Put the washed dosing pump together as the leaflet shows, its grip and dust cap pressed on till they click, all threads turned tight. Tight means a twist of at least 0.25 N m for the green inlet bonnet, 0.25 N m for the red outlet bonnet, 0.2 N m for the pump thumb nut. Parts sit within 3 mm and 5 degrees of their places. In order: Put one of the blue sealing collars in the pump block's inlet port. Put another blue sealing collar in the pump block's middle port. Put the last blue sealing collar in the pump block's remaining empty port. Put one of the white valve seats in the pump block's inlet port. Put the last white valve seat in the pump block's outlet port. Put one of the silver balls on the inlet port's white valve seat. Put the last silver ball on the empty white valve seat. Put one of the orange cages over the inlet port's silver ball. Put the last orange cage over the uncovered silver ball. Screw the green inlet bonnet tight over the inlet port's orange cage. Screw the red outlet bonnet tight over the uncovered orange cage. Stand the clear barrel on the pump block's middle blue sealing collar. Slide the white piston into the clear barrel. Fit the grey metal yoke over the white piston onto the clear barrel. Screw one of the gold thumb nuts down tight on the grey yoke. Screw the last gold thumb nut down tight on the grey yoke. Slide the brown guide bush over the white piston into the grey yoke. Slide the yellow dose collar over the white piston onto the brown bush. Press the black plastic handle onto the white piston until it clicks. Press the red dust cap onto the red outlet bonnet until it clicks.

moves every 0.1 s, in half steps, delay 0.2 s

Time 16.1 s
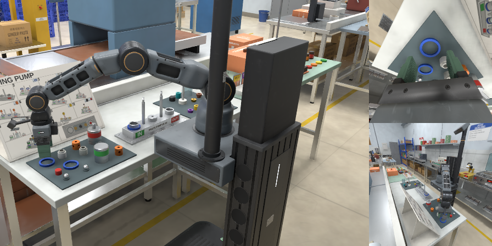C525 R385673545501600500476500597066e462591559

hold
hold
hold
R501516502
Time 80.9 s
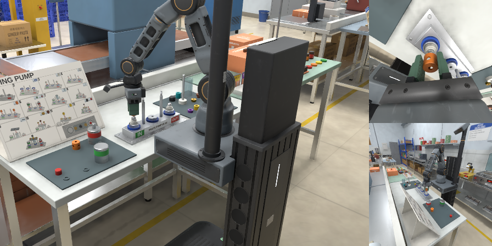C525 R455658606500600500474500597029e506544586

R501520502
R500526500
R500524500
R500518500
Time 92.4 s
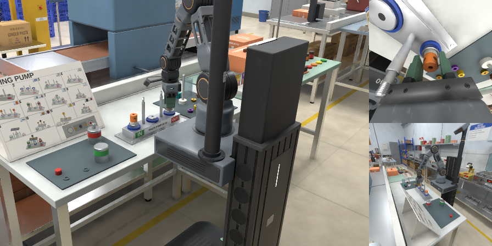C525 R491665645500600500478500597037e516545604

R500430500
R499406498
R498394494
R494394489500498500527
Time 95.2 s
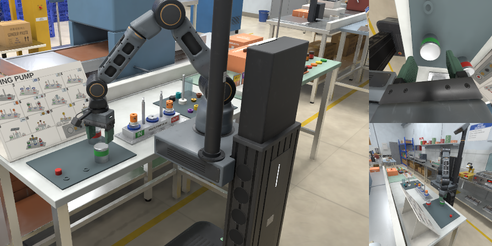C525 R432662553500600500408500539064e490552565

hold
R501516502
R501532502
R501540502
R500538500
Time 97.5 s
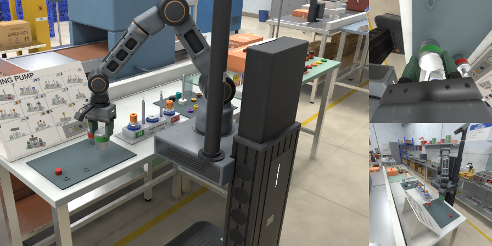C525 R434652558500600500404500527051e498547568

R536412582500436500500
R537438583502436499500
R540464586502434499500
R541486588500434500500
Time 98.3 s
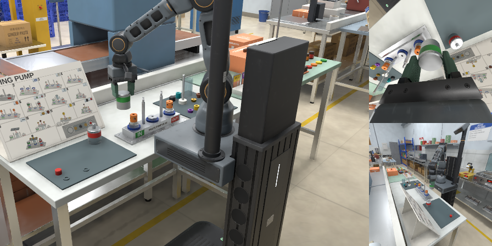C525 R451633593499600500421500439051e521538577

R525552555500462500500
R514550533502478499500
R506534513502490499500
R501516504
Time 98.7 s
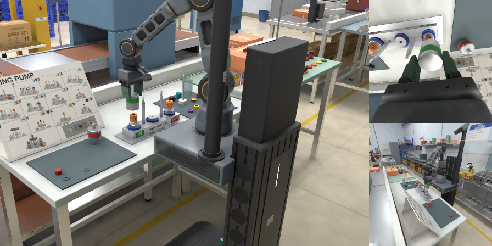C525 R456642605500600501441500420051e518539581

hold
hold
hold
hold
R500504500
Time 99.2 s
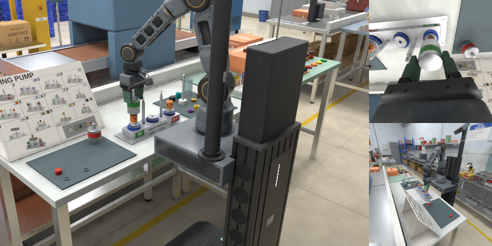C525 R456644606500600501442501419051e516540582

R500512500498498501500
R500514500
R500516500
R500528500
R500540500
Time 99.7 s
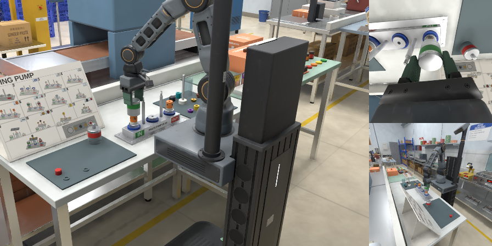C525 R456647606499600500442500418051e514540583

R500542500
R500534500
R500524500
R500514500
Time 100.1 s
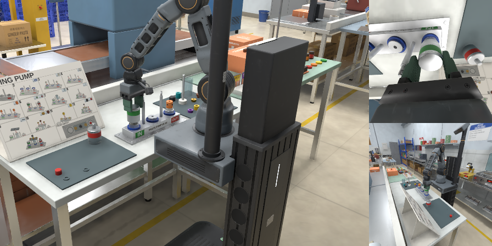C525 R456655606499600500442500418051e508543585

R503506500
hold
hold
R500500500501546502500
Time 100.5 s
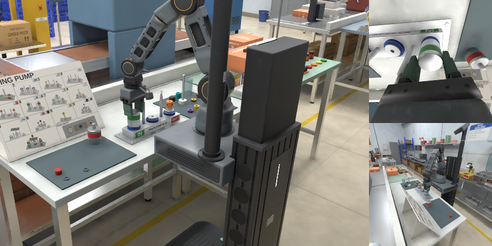C525 R456658606499600500442500418051e506543586

R500500500501594502500
R500500500500610500500
R500500500498612501500
R498500501498612501500
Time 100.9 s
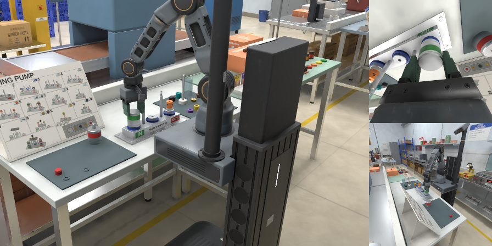C525 R456658606499600501408500460051e506543585

R498500501498612501500
R498500501498610501500
R498500501500610503500
R498500501500612503500
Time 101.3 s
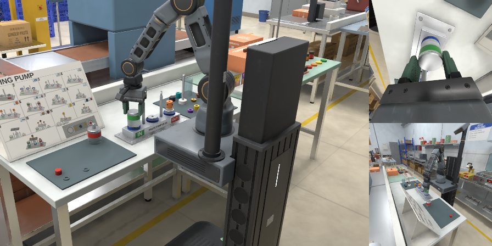C525 R456658606500600500413500549051e506543586

R498500501501614502500
R498500501501612502500
R498500501501612502500
R498500501501612502500
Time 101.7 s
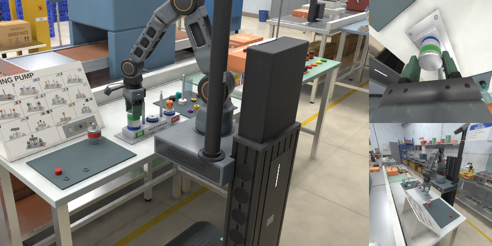C525 R456658606500600500468500595051e506543586

R498500501501612502500
R500500503501612502500
R500500503501612502500
R501500502501610502500
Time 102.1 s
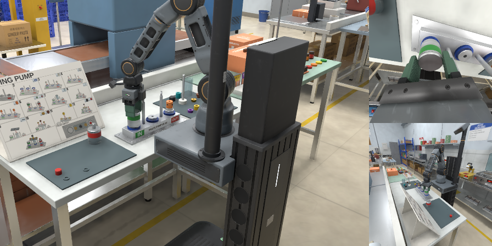C525 R456658606500600500550500587051e506544586

R500500500500612503500
R500500500498610501500
R500500500498610501500
R500500500500610503500
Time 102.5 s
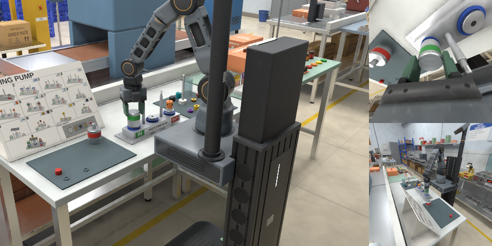C525 R456659606500600501599500512051e506544586

R500500500500614503500
R500500500500612503500
R500500500500612503500
R500500500501612502500
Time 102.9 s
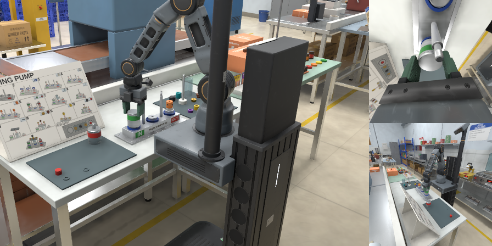C525 R456659606500600500582500443051e506544586

R500500500501612502500
R500500500501612502500
R500502500501604502510
R500502500501564502504
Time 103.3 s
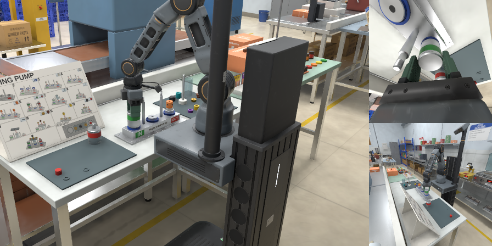C525 R456659606500600500503500400051e506544586

hold
R500502500500504500500
R500500500500492500500
R498498501500454500500
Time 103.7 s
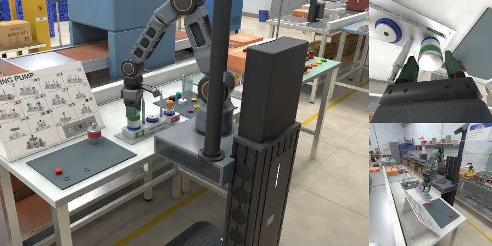C525 R456659606499600500484500401055e506544586

R498498501502412499500
R500500500502392499500
R500500500500390500500
R500500500500390500500
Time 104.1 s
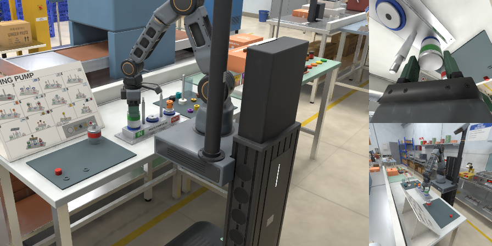C525 R456659606500600501537501407055e506544586

R500498500500388500500
R500500500500386500500
R501500502500388500500
R500500500500388500500
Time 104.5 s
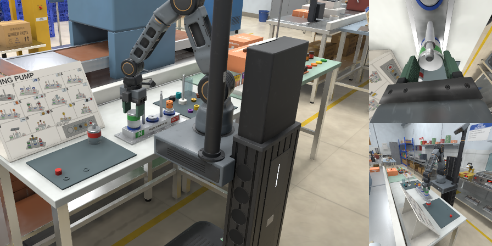C525 R456659606499600500594501465055e506544586

R500500500500388500500
R500500500502388499500
R500500500502388499500
R499500498500388500500
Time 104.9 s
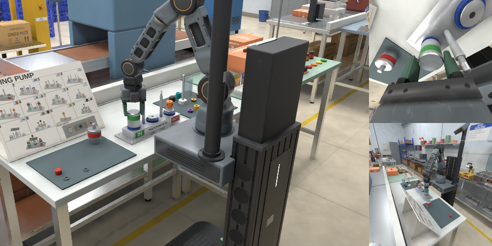C525 R456659606499600501589500546055e506544586

R500500500500388500500
R501500502500390500500
R500500500500388500500
R500500500502388499500
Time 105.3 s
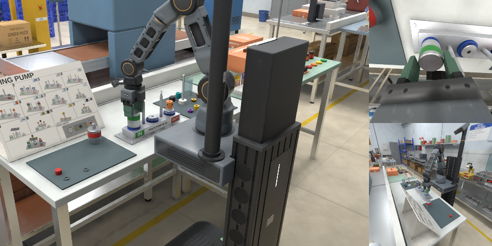C525 R456659606499600500526500597055e506544586

R500500500502388499500
R500500500500390500500
R500500500500390500500
R500500500500390500500
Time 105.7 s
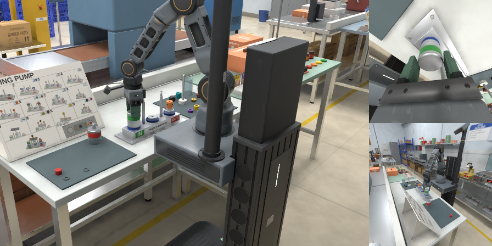C525 R456659606499600500445499584055e506544586

R500498500500386500500
R501498502500386500500
R501500502503388500500
R500500500503390500500
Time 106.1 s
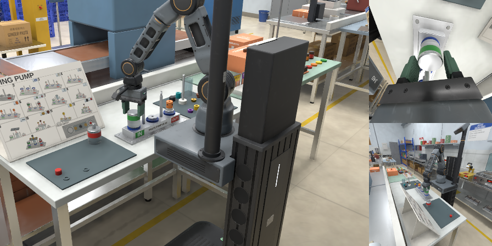C525 R456659606499600500401499515055e506544586

R500500500500388500500
R500500500500388500500
R501500502500394500500
R500500500502434499500
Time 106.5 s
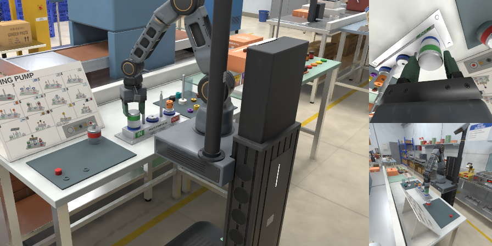C525 R456659606499600500429500430055e506544586

R500500500500478500500
R500500500500496500500
R501500502500500500485
hold
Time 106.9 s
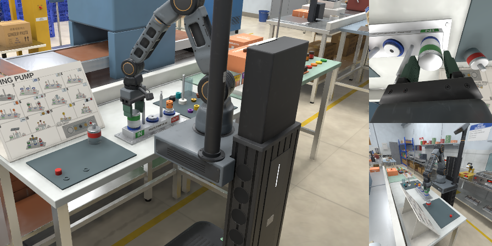C525 R456659606499600501443500418055e506544586

R500500500
hold
hold
hold
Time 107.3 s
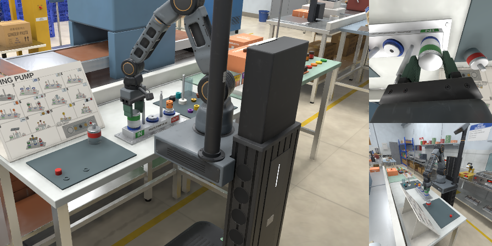C525 R456659606499600501443500418051e506544586

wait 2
R500500500500546500500
R500500500500594500500
R500500500500610500500
R500500500498612501500
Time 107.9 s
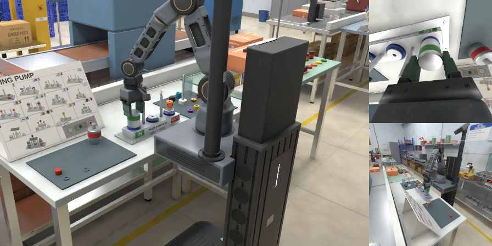C525 R456659606499600501419500441051e506544586

R500500500498610501500
R500500500498610501500
R500500500498612501500
R500500500498612501500
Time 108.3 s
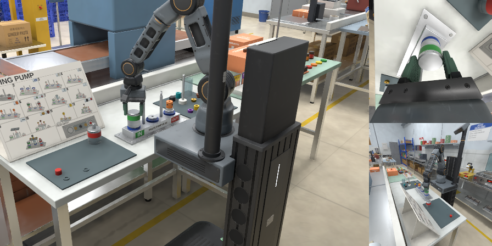C525 R456659606500600500405500530051e506544586

R500500500501612502500
R500500500500612500500
R498500501500612500500
R498500501500612500500
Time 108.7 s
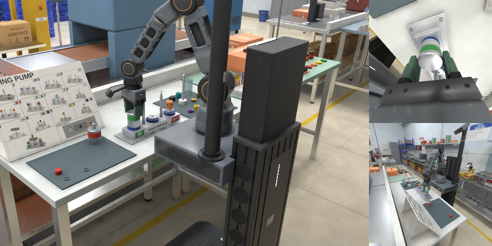C525 R456659606500600500449500586051e506544586

R498500501501610502500
R498500501501610502500
R498500501500612500500
R498500501498612501500
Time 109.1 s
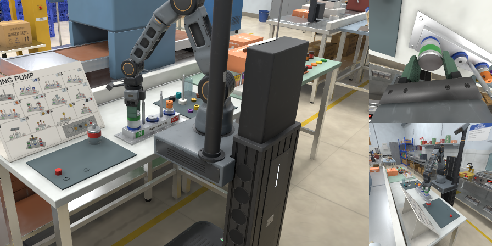C525 R456659606500600501529500596051e506544586

R498500501500610503500
R498500501500612503500
R498500501498612501500
R498500501498612501500
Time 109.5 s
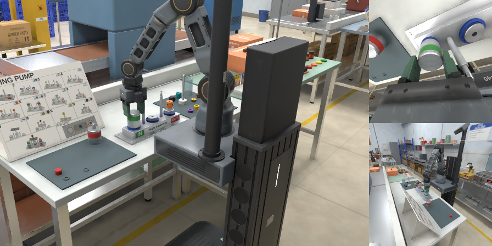C525 R456659606500600501590500543051e506544586

R500500503500610503500
R500500503501612502500
R500500503501612502500
R500500503501612502500
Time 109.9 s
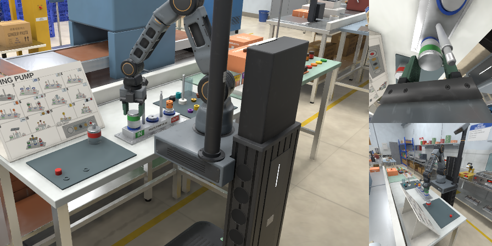C525 R456659606500600500592500462051e506544586

R500500503501612502500
R500500503501612502500
R501500502501612502500
R501500502501606502510
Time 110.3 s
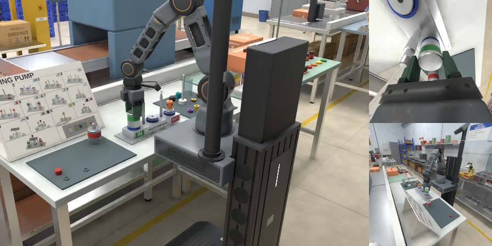C525 R456659606500600500534500406051e505544586

R501500502501564502504
R501500502500514500500
R501498502502458499500
R500498500502412499500
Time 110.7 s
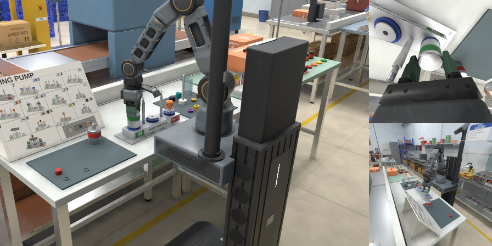C525 R456659606499600500486500401055e506544586

R499498498500392500500
R500498500500388500500
R500498500500386500500
R500500500500388500500
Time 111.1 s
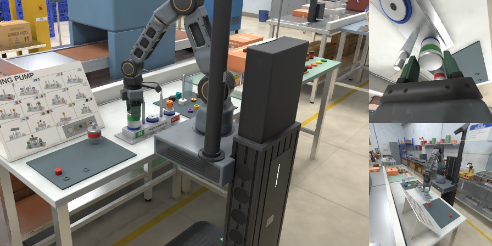C525 R456659606499600500555501417055e506544586

R498500501500388500500
R500500500500388500500
R500500500500388500500
R500500500502388499500
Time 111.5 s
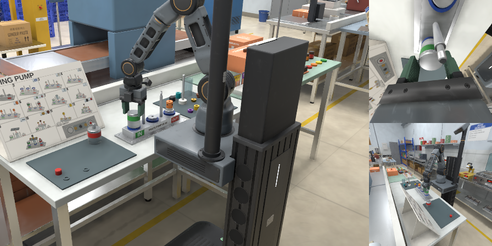C525 R456659606499600500599501486055e506544586

R500500500502388499500
R500500500500388500500
R500500500500390500500
R500500500500390500500
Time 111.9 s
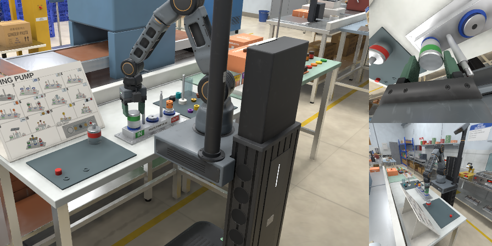C525 R456659606499600501577500564055e506544586

R500500500500388500500
R500500500500388500500
R500500500502390499500
R500500500502390499500
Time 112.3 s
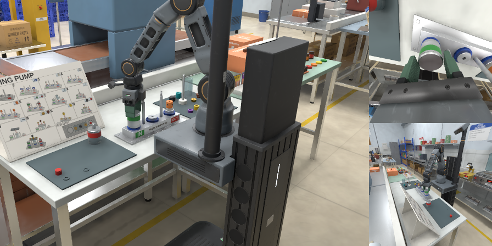C525 R456659606499600500504500600055e506544586

R500500500500388500500
R500500500500388500500
R502498499500388500500
R502498499500388500500
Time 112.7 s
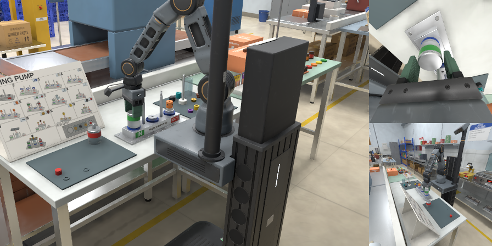C525 R455659606499600500429499571055e506544586

R501500502500388500500
R498500501503388500500
R500500500503386500500
R502500499500388500500
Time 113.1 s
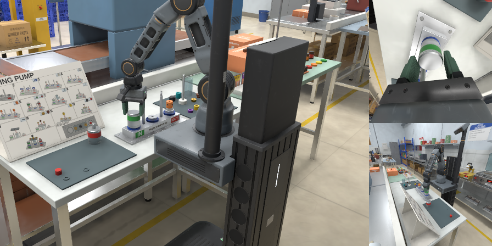C525 R456659606499600501400499495055e506544586

R501500502500388500500
R500500503500396500500
R501500502502434499500
R500500500500478500500
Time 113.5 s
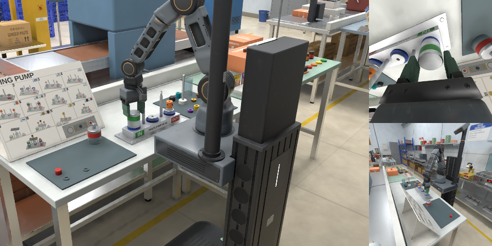C525 R456659606499600500436500424055e506543586

R500500500500496500500
R500500500500500500485
hold
hold
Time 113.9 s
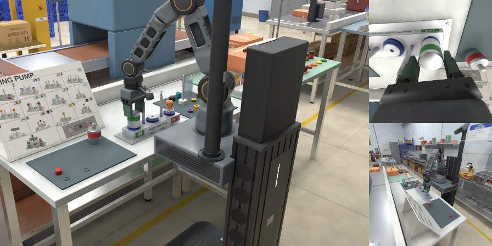C525 R456659606499600501444500417055e506544586

hold
hold
hold
hold
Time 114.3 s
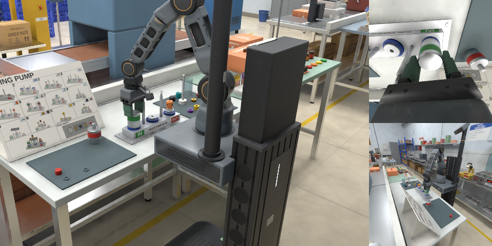C525 R456659606499600501444500417051e506544586

hold
R501500502500546500500
R500500500500592500500
R500500500500612500500
R500500500498612501500
R500500500498610501500
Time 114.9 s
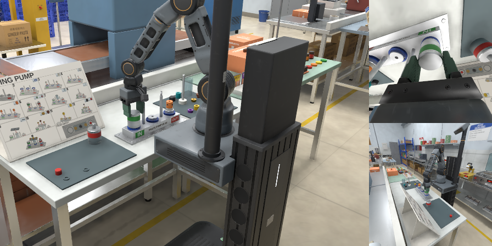C525 R456659606499600501414500449051e506544586

R500500500498612501500
R500500500498612501500
R500500500500612503500
R500500500501610502500
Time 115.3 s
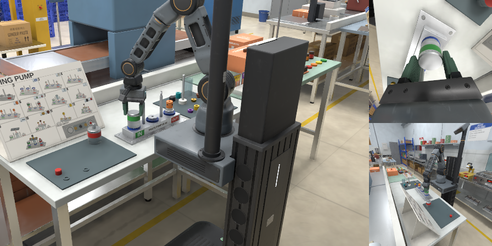C525 R456659606500600500408500540051e506544586

R500500500501612502500
R498500501501612502500
R498500501501610502500
R498500501501612502500
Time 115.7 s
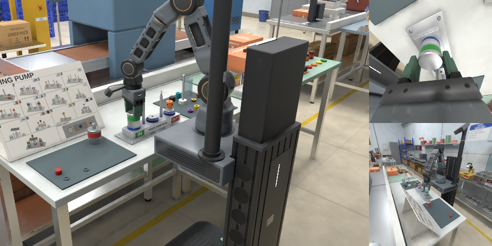C525 R456659606500600500458500591051e506544586

R498500501501612502500
R498500501501612502500
R498500501501610502500
R498500501501610502500
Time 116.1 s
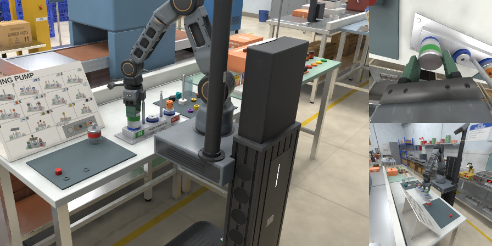C525 R456659606500600500539500592051e506544586

R498500501498612501500
R498500501498612501500
R498500501500612503500
R498500501501612502500
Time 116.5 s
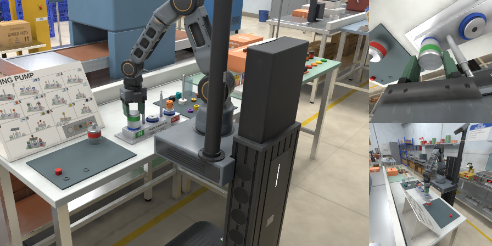C525 R456659606500600500594500534051e506544586

R498500501500612503500
R500500503500612503500
R500500503500614503500
R500500503501612502500
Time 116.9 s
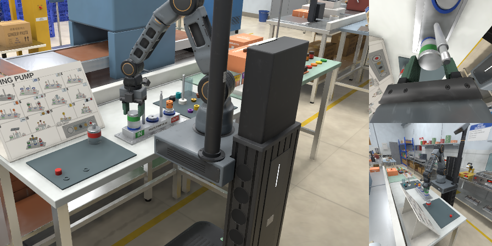C525 R456659606500600500588500453051e506544586

R500500503501612502500
R501500502501610502500
R501500502501604502510
R501500502500566500504
